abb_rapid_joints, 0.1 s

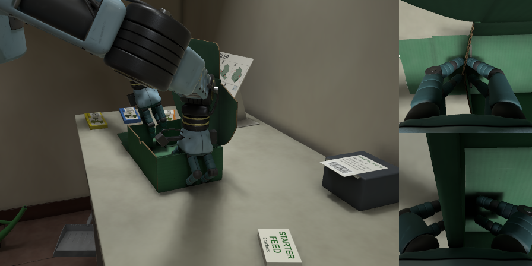R joints 64 28 -96 84 71 -72 -34, 444 -104 5, -6 -1 -100, -9 100 0, 30, tips 19 -23 110, 19 23 109, -19 23 109, -19 -23 109. L joints 91 39 -127 115 -124 57 4, 424 147 57, 26 1 -96, 5 -100 0, 3, tips 19 9 131, 19 -10 132, -19 -14 132, -19 14 132. Torso joints 743. Base. Camera 193 -816 391, 33 88 -33, 94 -35 1
T_ROB_R: MoveAbsJ [64.3,27.7,-96.4,84.3,70.8,-72.2,-34.1], vmax, fine, tool0;
T_ROB_R: g_MoveTo 30.2;
T_ROB_R: Set_thumb [18.7,-23.4,109.5];
T_ROB_R: Set_index [18.6,23.0,108.9];
T_ROB_R: Set_middle [-18.6,22.8,108.8];
T_ROB_R: Set_ring [-18.6,-23.2,109.0];
T_ROB_L: MoveAbsJ [91.4,38.5,-126.7,115.2,-124.3,57.0,3.7], vmax, fine, tool0;
T_ROB_L: g_MoveTo 2.5;
T_ROB_L: Set_thumb [18.9,8.5,131.4];
T_ROB_L: Set_index [18.6,-10.2,132.2];
T_ROB_L: Set_middle [-18.6,-14.1,132.2];
T_ROB_L: Set_ring [-18.6,13.7,131.9];
Set_torso [742.9];
Set_base [0.0,0.0,0.0];

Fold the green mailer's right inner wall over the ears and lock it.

T_ROB_R: MoveAbsJ [63.7,27.3,-96.5,82.9,71.4,-71.9,-35.1], vmax, fine, tool0;
T_ROB_R: g_MoveTo 30.9;
T_ROB_R: Set_thumb [18.7,-23.8,109.4];
T_ROB_R: Set_index [18.6,23.1,108.9];
T_ROB_R: Set_middle [-18.6,22.9,108.7];
T_ROB_R: Set_ring [-18.6,-23.3,108.9];
T_ROB_L: MoveAbsJ [91.4,38.1,-126.7,114.5,-123.9,57.0,3.3], vmax, fine, tool0;
T_ROB_L: g_MoveTo 92.8;
T_ROB_L: Set_thumb [18.9,59.8,133.4];
T_ROB_L: Set_index [18.6,-54.7,134.6];
T_ROB_L: Set_middle [-18.6,-60.1,133.3];
T_ROB_L: Set_ring [-18.6,60.2,133.0];
Set_base [0.0,-0.1,0.0];
